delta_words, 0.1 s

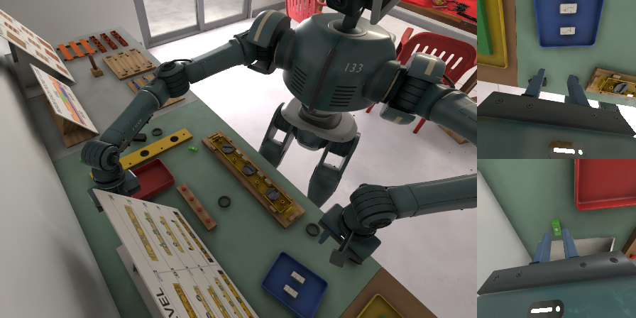R -286 655 326, 1 98 -19, 72 13 69, 23. L 252 594 218, 0 100 0, -63 -1 78, 45. Base. Camera 707, 4 77 63, 100 -5 0

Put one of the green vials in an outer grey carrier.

R down 5 near 2 B500500500
